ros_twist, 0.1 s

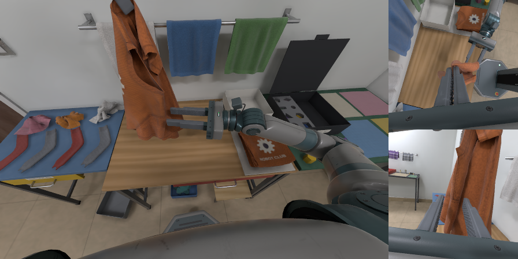R 453 6 350, 28 96 -3, 96 -28 1, 42. L 526 65 621, 8 -41 -91, -96 -29 5, 3. Base. Camera 129 -13 686, 60 -10 -79, -17 -99 0

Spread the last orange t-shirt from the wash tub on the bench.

right_twist: {linear: {x: 0.039, y: 0.078, z: -0.006}, angular: {x: 0.00, y: 0.00, z: 0.00}}
right_gripper: {position: 0.042}
left_twist: {linear: {x: 0.003, y: 0.004, z: -0.001}, angular: {x: 0.00, y: 0.00, z: 0.00}}
left_gripper: {position: 0.003}
cmd_vel: {linear: {x: 0.000, y: 0.000}, angular: {z: 0.00}}
